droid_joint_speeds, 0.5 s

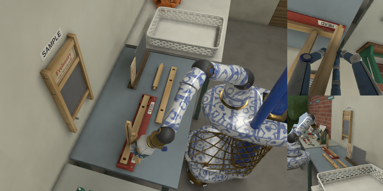R joints -35 51 42 72 -68 64 18, 496 488 181, 53 3 -85, 23 96 18, 18, tips 0 -33 151, 13 3 148, -1 5 144. Torso joints 574. Base. Camera 304 959 1291, 18 -57 -80, -96 -28 -1

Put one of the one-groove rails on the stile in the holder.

[-0.15, 0.15, -0.22, -0.15, -0.36, -0.05, -0.28, 0.97, 0.000, 0.000, 0.000, 0.000, 0.000, 0.000, 0.000, 0.000, 0.000, 0.000, 0.000, 0.000, 0.000]
